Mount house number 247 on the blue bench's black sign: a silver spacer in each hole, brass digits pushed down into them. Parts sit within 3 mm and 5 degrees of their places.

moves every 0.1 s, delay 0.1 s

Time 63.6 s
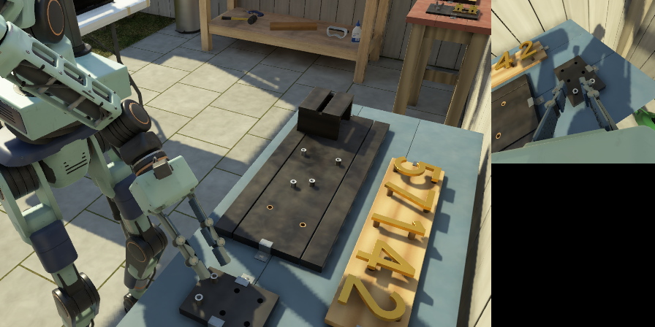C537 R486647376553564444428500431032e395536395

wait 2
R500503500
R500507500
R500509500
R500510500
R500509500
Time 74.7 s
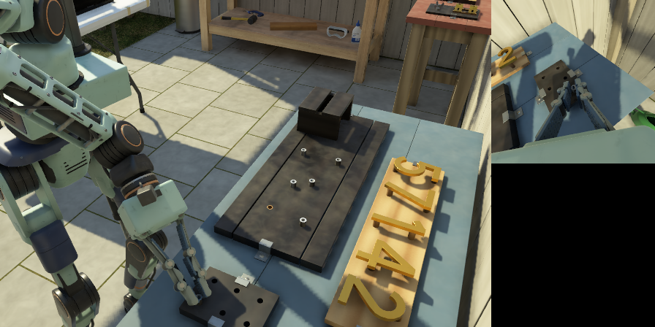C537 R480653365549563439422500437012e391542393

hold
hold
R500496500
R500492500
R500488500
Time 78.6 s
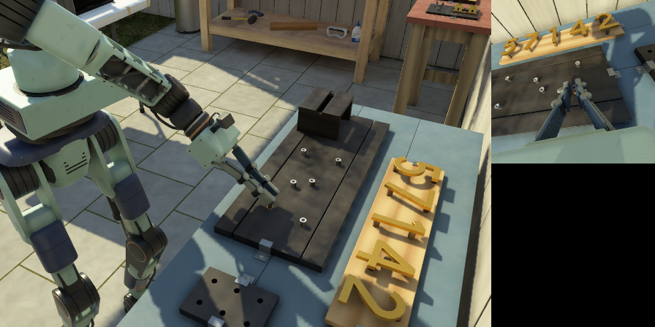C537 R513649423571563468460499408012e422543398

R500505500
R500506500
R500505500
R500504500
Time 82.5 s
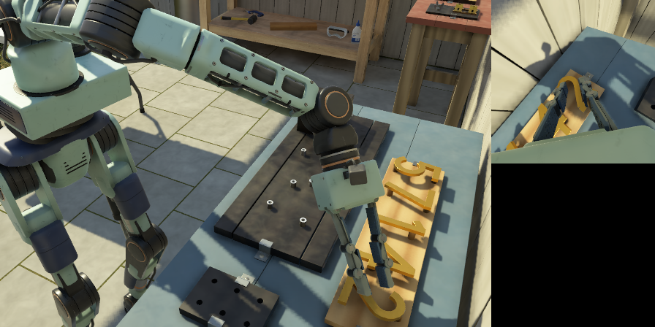C537 R552643363525572436407500464029e454557414

hold
R500501500
hold
hold
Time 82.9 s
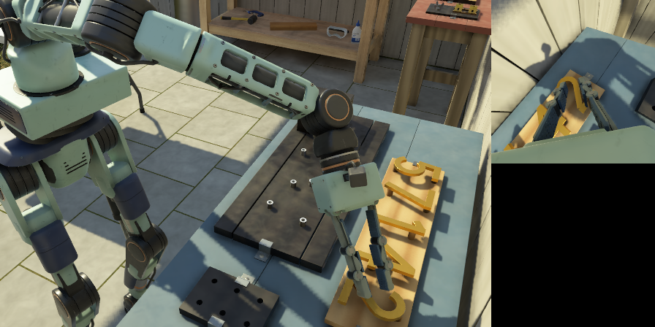C537 R552644363524572435407500465029e455558414

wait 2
R499503501500502500500
R498507501
R499511501500501499500
R499512500
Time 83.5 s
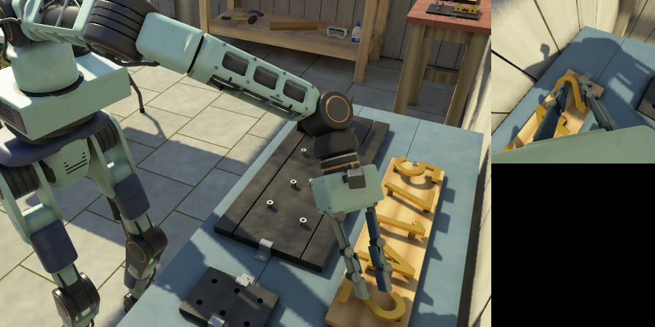C537 R551645363523572435406500466029e455559415

R499511500
R500508500
hold
R500501500
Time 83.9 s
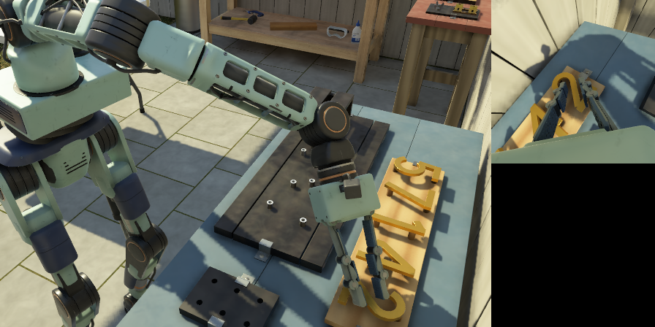C537 R551650363524572434406501466029e456561415

R499500500500500500471
hold
hold
hold
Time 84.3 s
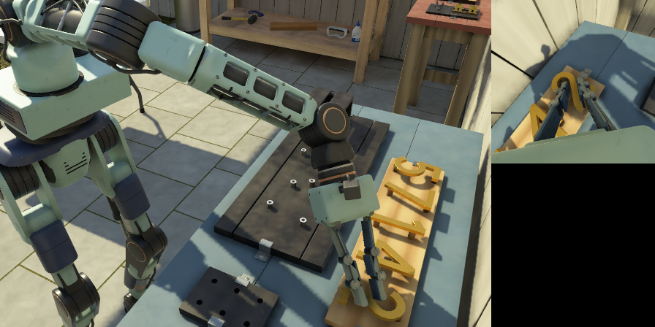C537 R551650363524572434406501466016e456561415

hold
hold
R500497500
R500493500
R500487500e497495498
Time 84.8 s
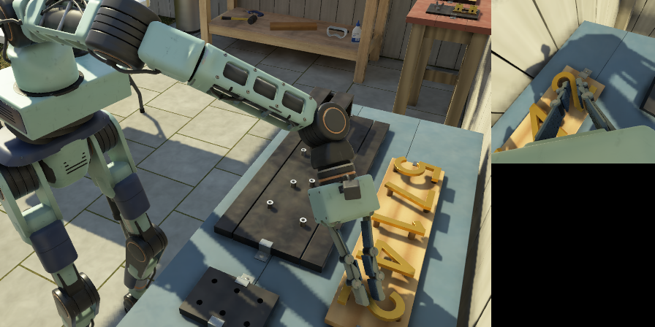C537 R551650363524572435406500466016e455561414

R500484500e498494498
R500482500e497492498
R500482501e497489500
R500484505e499490501
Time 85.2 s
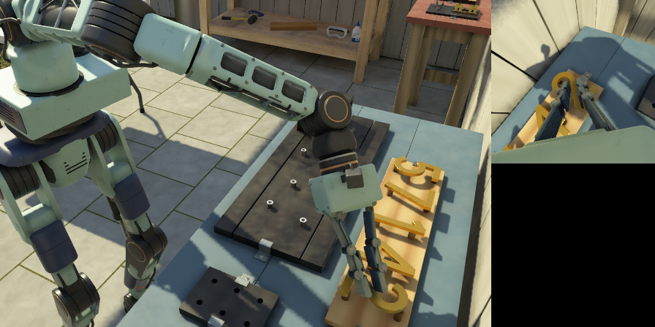C537 R551644363524572435406500466016e454558414

R499487513
R498490526
R498492537
R497496547
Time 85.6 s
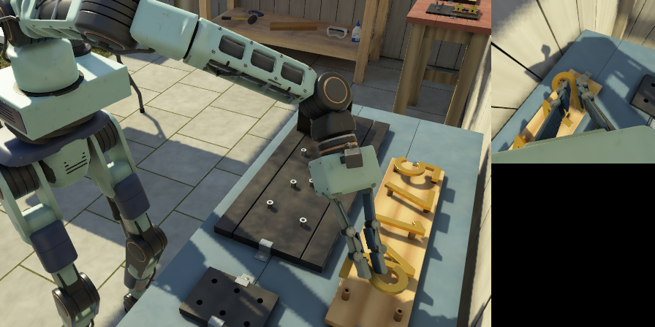C537 R551638369524572435406501466016e453553415

R497498551500501501500
R497499551
R497500552
R497501552
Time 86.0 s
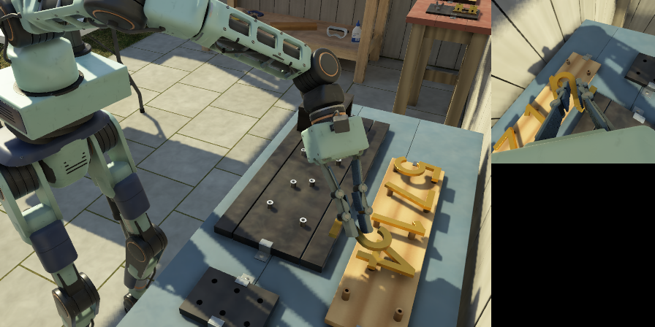C537 R550637387524572434406500467016e456547420

R497501552
R497501552e512500517
R497501552
R497501552
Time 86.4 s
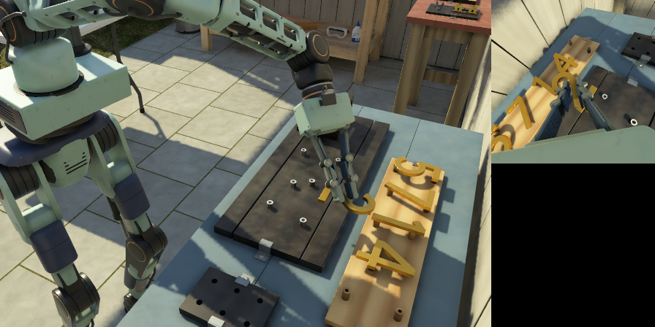C537 R549637410523572434406500467016e461545428

R497500552
R497501552
R497501551
R497502551
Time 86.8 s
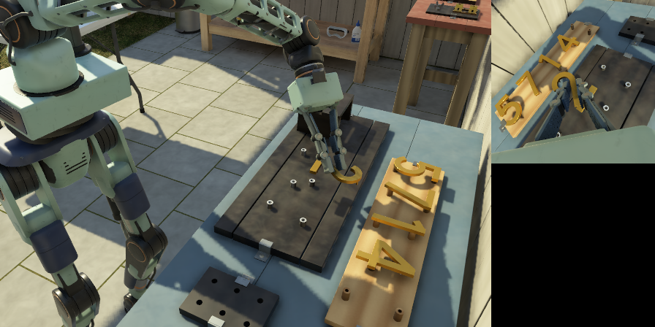C537 R547638436523572434406500467016e467545438

R497504549
R497505543e512510523
R498506537
R499506527
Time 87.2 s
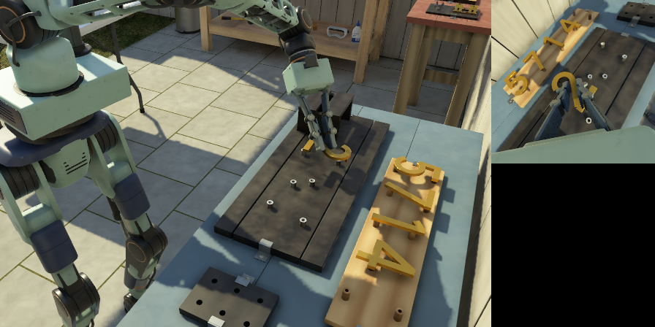C537 R546639455523572434406500467016e473548450

R499505519500499500500
R499505510
R499504504
R500502501
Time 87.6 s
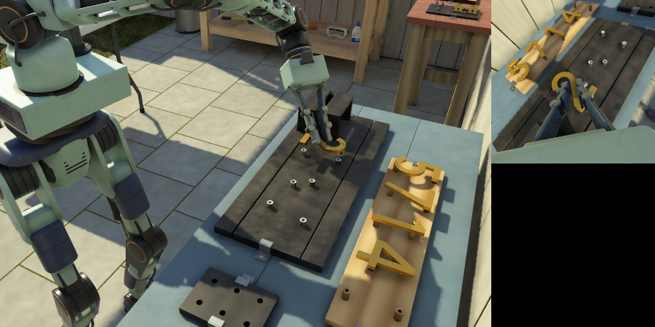C537 R546642466524572434406500466016e476551455

R500501500
hold
hold
hold
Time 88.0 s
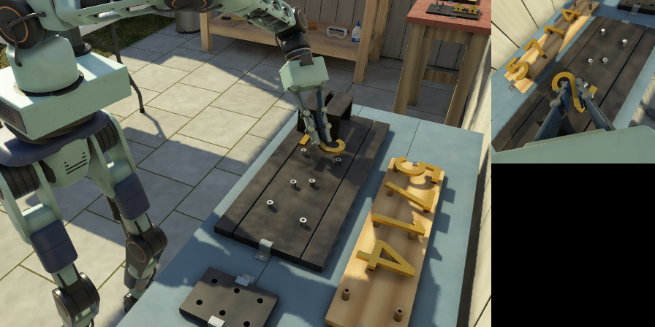C537 R546643467524572434406500466016e476552455

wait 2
R498501500
R496504499
R497505499
R499504500
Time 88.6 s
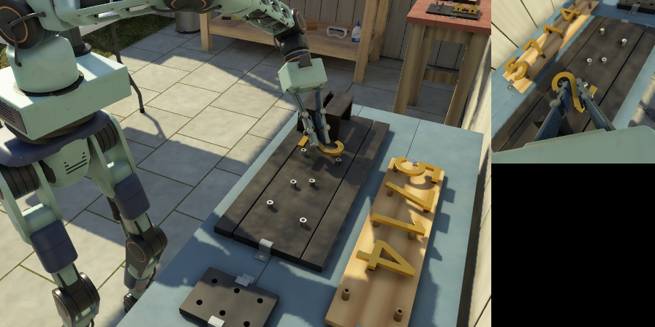C537 R545644466524572434406500466016e476552455

R500504500
R500505500
R500506500
R500507500
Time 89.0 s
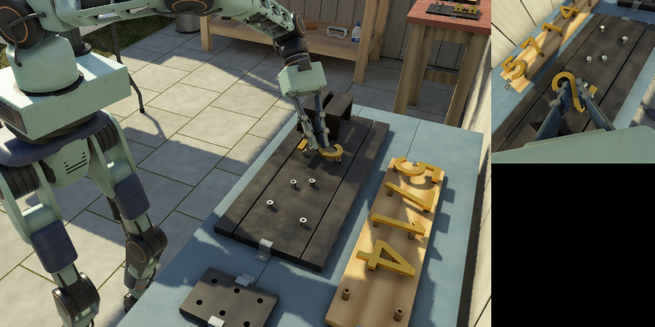C537 R545646466524572434406500466016e476553455

R500509500
R500510500
R500509500
R500508501
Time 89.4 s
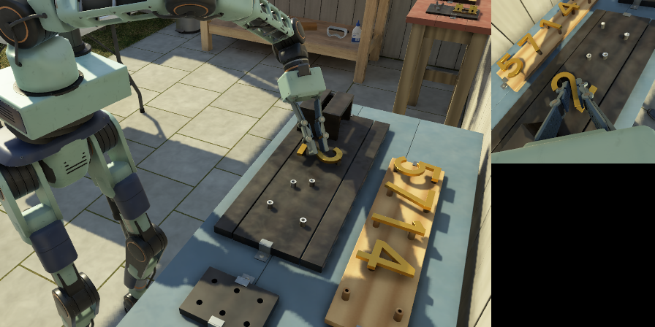C537 R545649466524571434406500466016e477555456

R500506501
hold
R500503501501500501500
R500501501
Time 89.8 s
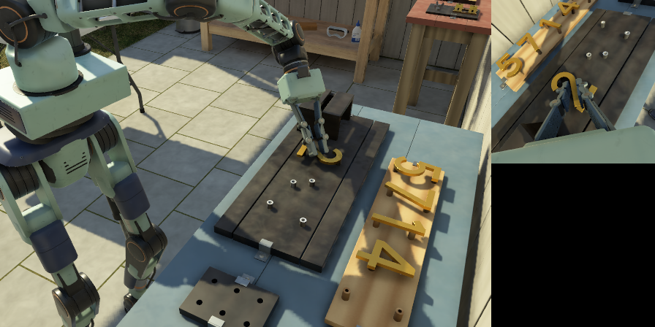C537 R545650466524571434406500467016e477556456

hold
hold
R500501500501500500510
R500501500501500500509
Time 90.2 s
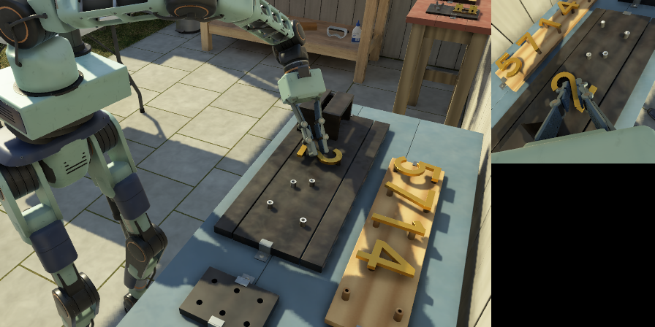C537 R545650466523571434406500467016e477556456

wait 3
R500500500
hold
hold
R500496500
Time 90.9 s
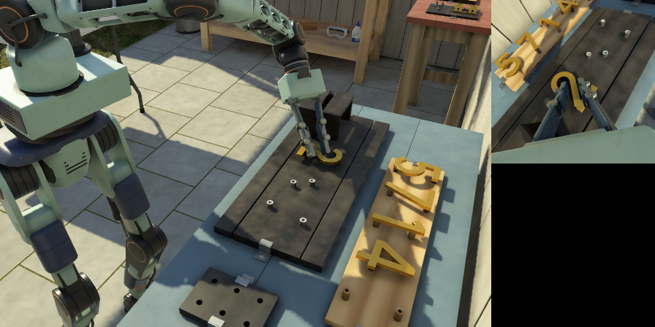C537 R545650466523572435406500467025e477556456

R500491500
R500486500
R500483499499500500540
R501484494499499500540
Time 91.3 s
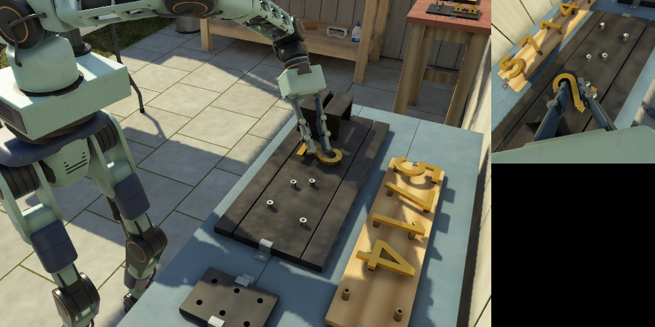C537 R545647466524572435406501467025e476553455

R502486487500497500540
R505488474500493500540e489488476
R507490463499490499540
R508494454498488499540
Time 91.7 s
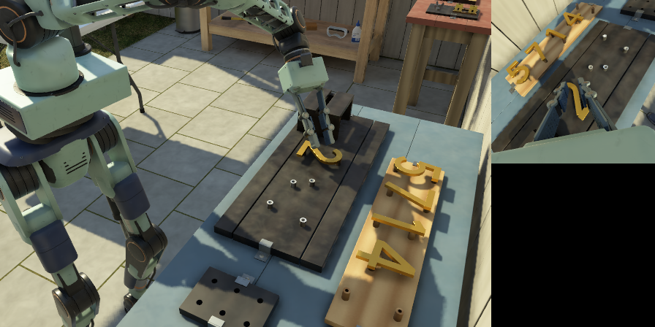C537 R546640460527572436408500461028e473548450

R509497450498487499540
R509499449499487499532
R510499448499486498500
R510500449498486498500
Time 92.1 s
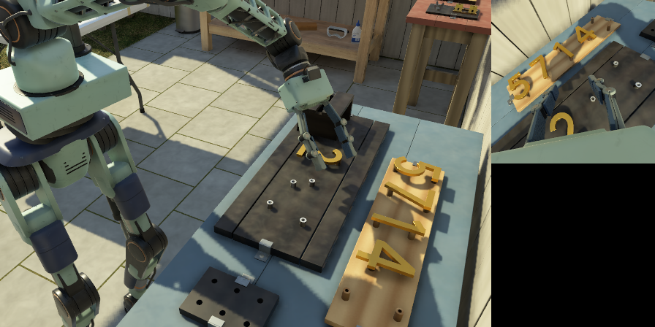C537 R550639439540569440417501445080e464542434

R509500449498486499500e474497467
R509500449499486499500
R509501448499487498500
R509502449499487498500
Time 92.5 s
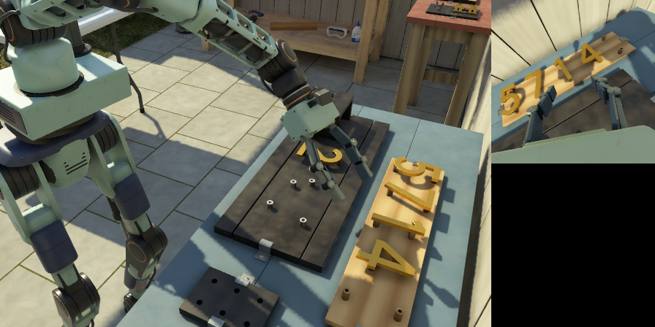C537 R553639419552568448429500430084e452540420

R509503453499487498500
R508505456498488499500
R507506464499490499500
R506507473499493499500
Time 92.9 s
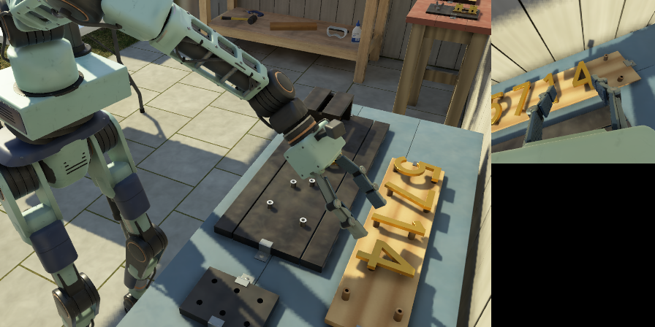C537 R557640395563566459446500416084e443542411

R504507482499496499500
R502506490500498499500
R501505495500499499500
R500503498
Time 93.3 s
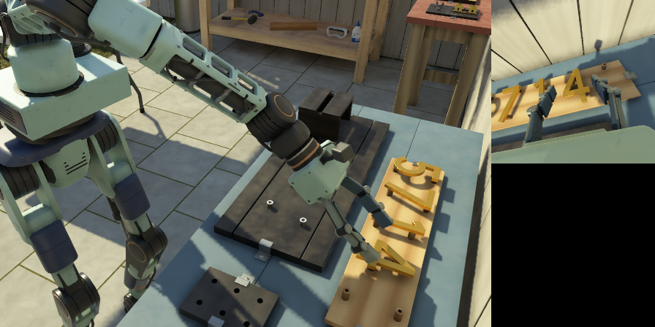C537 R559643386567565464452500412084e441546407

hold
hold
hold
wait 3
R501504501500499500500
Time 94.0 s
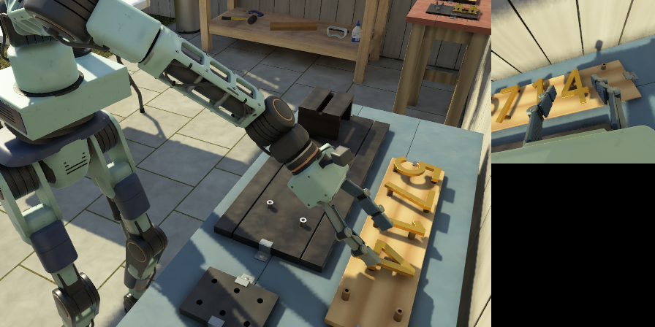C537 R559644386568564464453500412084e441547407

R501508502
R501511501
R500512501
R500510500
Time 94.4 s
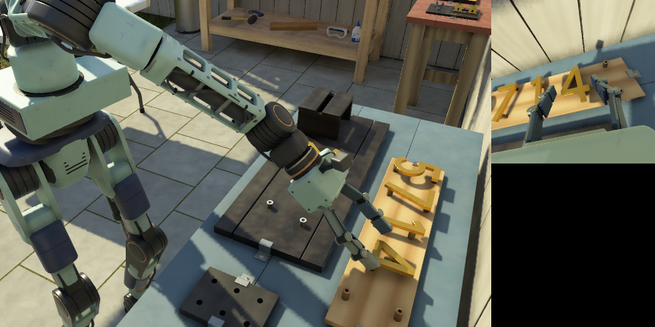C537 R559648386568564464453500411084e441549406

R500507499
hold
R500502500
hold
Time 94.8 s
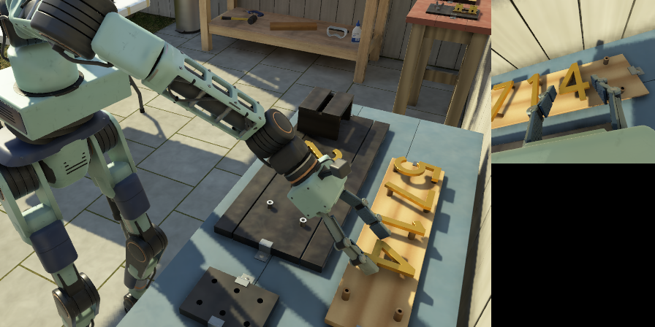C537 R559651386568564464454500411084e442552405

R500500500500500500460
R500500500500500500460
R500500500500500500460
R500500500500500500460
R500500500500500500490
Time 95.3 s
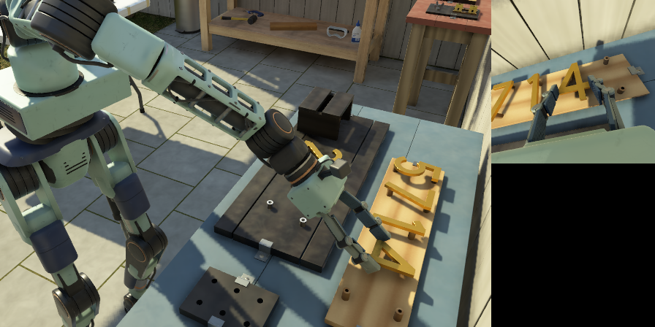C537 R559651386568564464454500411070e442552405

R500500500500500500490
R500500500500500500490
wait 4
R500496500
R500492500
R500487500
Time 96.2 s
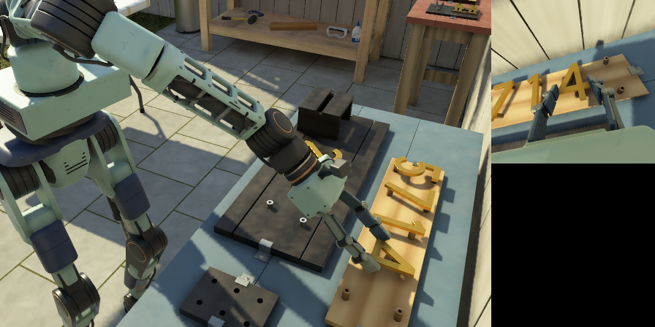C537 R559650386568564464453500411069e442552405

R500485500
R500482500
R499482502
R497484505
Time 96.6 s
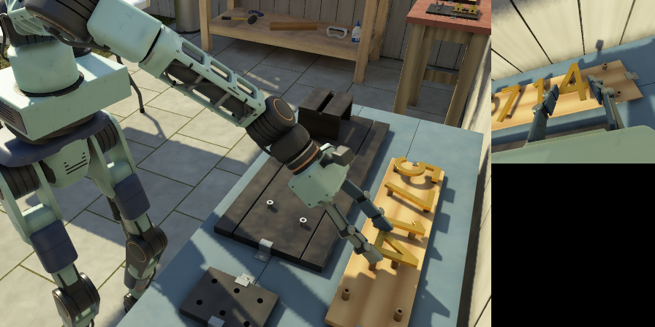C537 R559643386568564464454500411069e441547407

R494488510
R489490521
R484492531
R480495538
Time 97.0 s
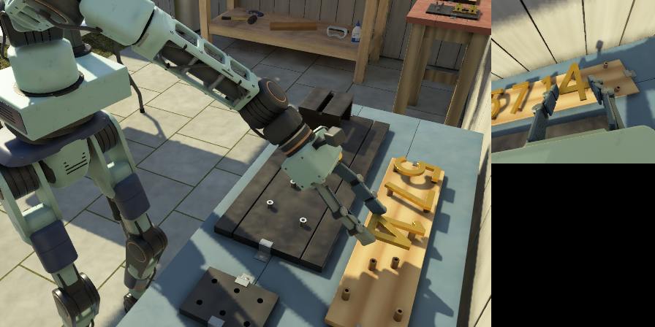C537 R556638394568564464453500411069e439541408

R478498541
R477500543
R478502543
R478502544
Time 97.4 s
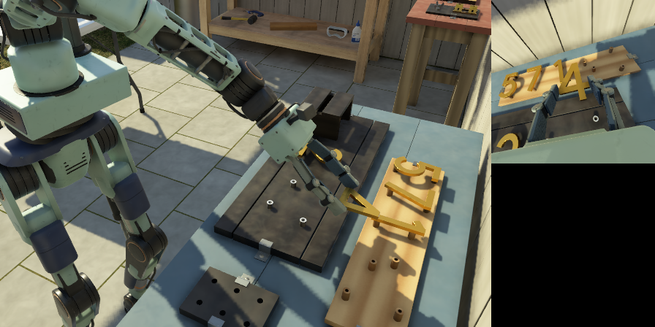C537 R546637412568564464453500412069e436537408

R478501542
R478502541
R478505541500501501500
R481506536
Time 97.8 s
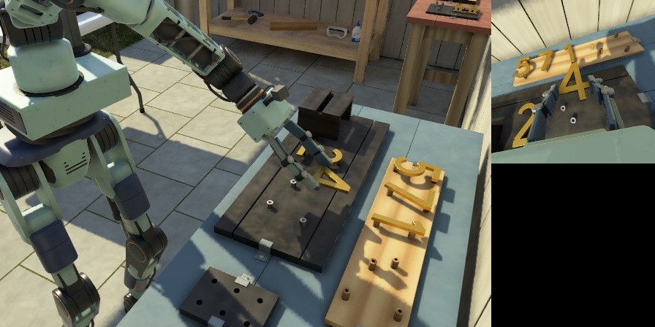C537 R536638430568564464453500412069e439535411

R484507530
R489507522
R493506516
R496505509
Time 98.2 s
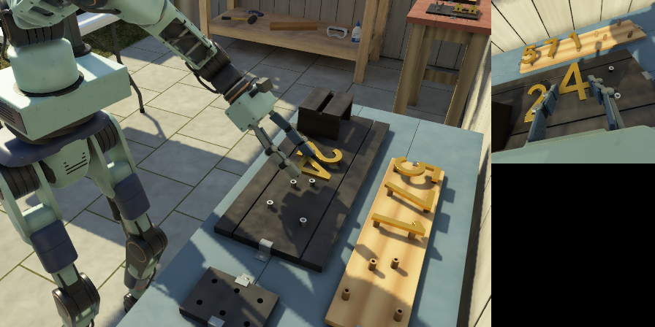C537 R530641442567564463453500412069e445537414

R497504504
R499502501
R500501500
hold
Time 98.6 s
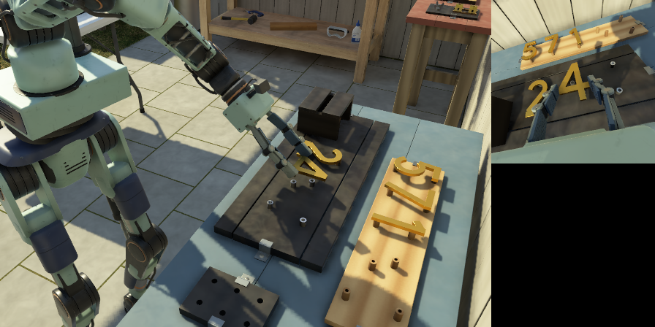C537 R529643444567565464453500412069e446539415

hold
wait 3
R498502499500500499500
R497504498
R498504499
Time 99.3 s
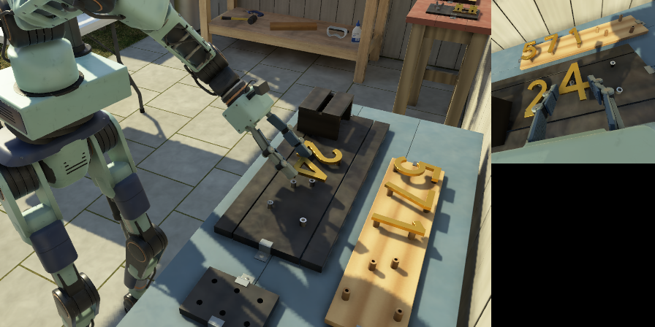C537 R529643444567564464453500412069e446539415

R499504500
R500505501
R500505500
R500505500
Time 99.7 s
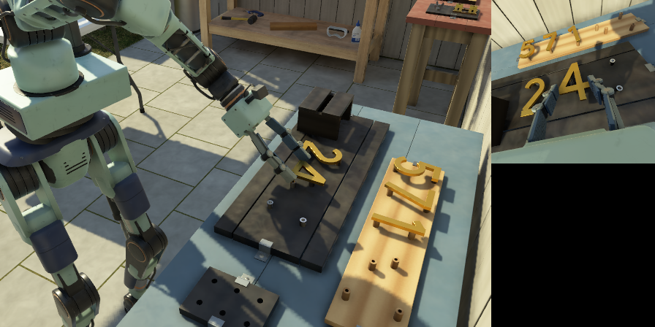C537 R529646444567564464453500412069e447541414

R500506500
R500509500501500500500
R500511500
R500512500
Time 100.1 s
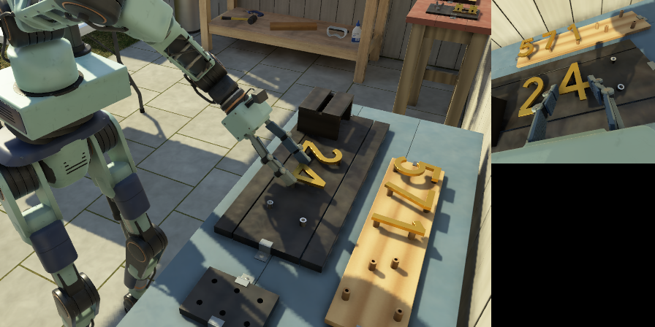C537 R529648444568564464453500412069e448543414

R500511500
R500509500
R500505500
R500503500
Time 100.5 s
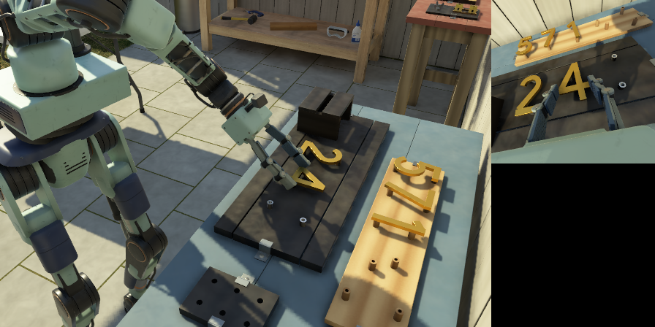C537 R529650444568563464453500412069e449546414

R500502500
hold
hold
R500502500500500501511
hold
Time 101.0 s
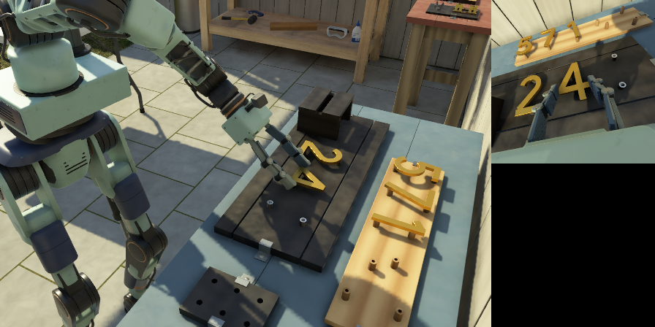C537 R529650444568564464453501412069e449545413

hold
hold
hold
hold
R500496500
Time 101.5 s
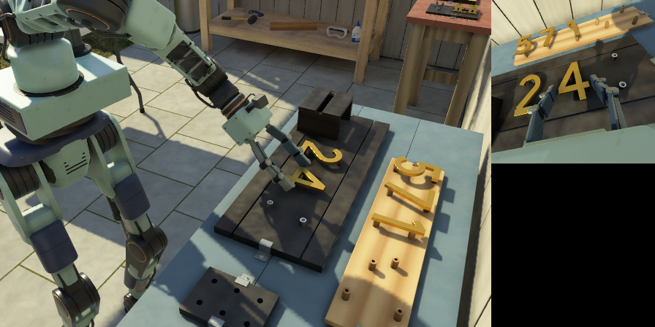C537 R529651444567564464453500412081e449545414

R500491500e495495497
R500486500e494491499
R501483499500500500460
R505484499500501500460
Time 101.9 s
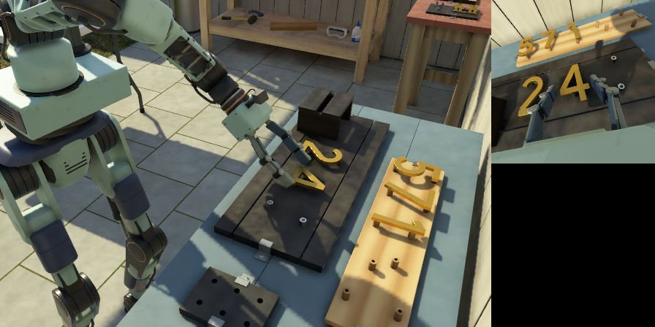C537 R529647444567564464453500412081e447543413

R512486497500503500460
R526488493500505500460
R538490491500506500469
R546494489500508500500
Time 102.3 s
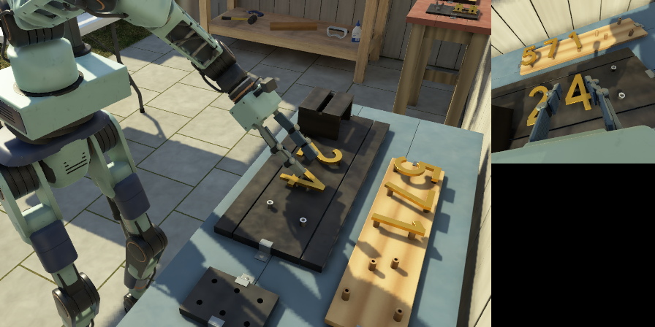C537 R535641442566564461449500414050e448539416

R549496487500509500500
R552498486500509500500
R551499487500509499500
R551501487500509499500e526527521
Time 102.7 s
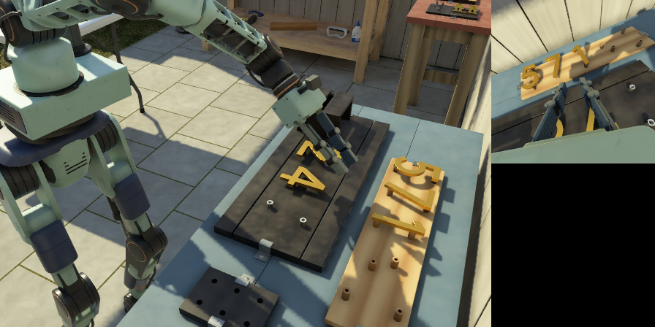C537 R556639436560565453438500421032e457544423

R549504487499508500500e526531523
R544506488499507500500
R537507490500506499500
R527507493500505499500
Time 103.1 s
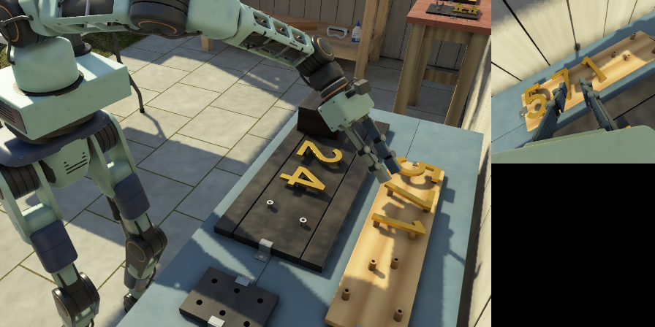C537 R577640430553565445429499430032e469556434

R518507495499503499500
R510506497
R505505498500500499500
R502504499
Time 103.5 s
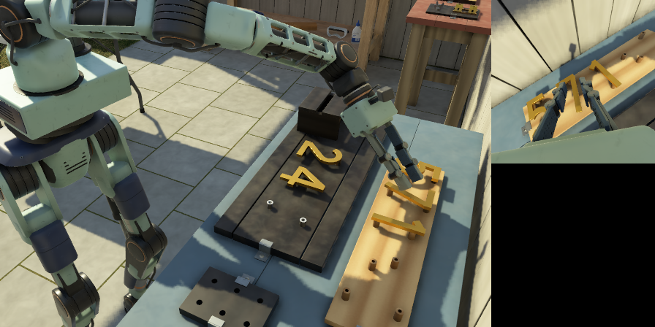C537 R586643428550565442425499434032e474564441

hold
hold
hold
hold
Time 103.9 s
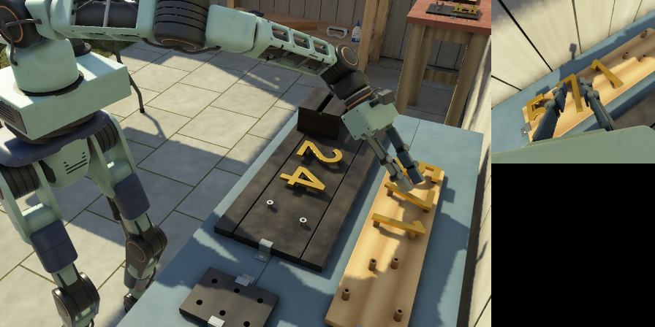C537 R586644428550564443425500434032e474565442

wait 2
R501504498
R501508497500501500500
R502512498
R501512499
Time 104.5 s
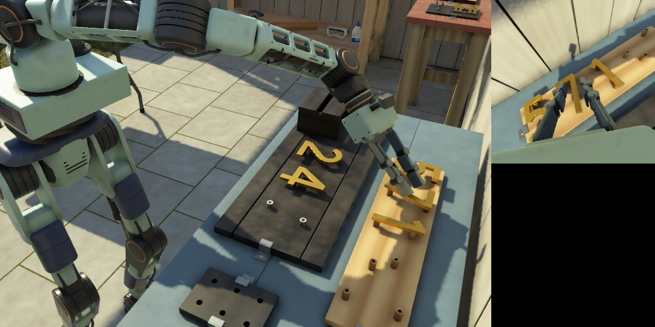C537 R587646427550564442424500435032e474566442

R500511500
R500507499
R500504500
R500502500
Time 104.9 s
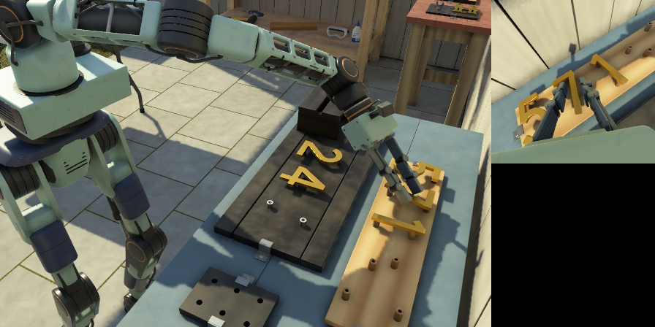C537 R587650427550564442424500435032e475570443

hold
hold
R500500500500500500468
hold
hold
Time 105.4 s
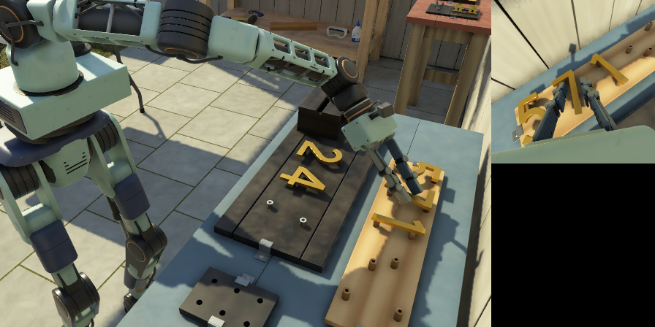C537 R587651427550564442424500435032e475570443

hold
hold
hold
hold
